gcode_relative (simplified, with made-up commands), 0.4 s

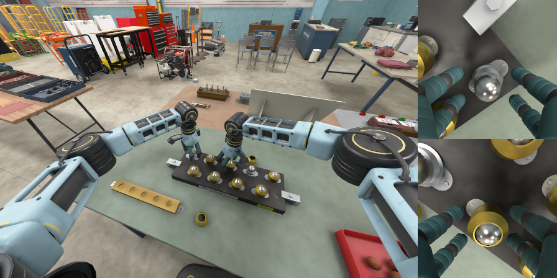R 523 -32 907, 0 0 -100, -54 84 0, 49, tips 19 -33 131, 19 32 131, -19 32 130, -19 -32 131. L 557 153 917, 0 0 -100, 80 60 0, 52, tips 18 34 131, 19 -34 131, -19 -35 131, -19 35 131. Base. Camera 137 12 1419, 72 10 -69, 14 -99 0

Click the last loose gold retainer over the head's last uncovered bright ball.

T1 G91 G1 X10.8 Y-16.1 Z35.6 A0.0 B0.0 C0.0 S51.0
T1 M100 (index) 0.0 -1.3 0.1
T1 M100 (middle) 0.0 -1.5 0.1
T1 M100 (ring) 0.0 1.2 0.2
T2 G91 G1 X-19.3 Y-5.7 Z29.0 A0.0 B0.0 C0.0 S50.9
T2 M100 (middle) 0.0 0.5 0.2
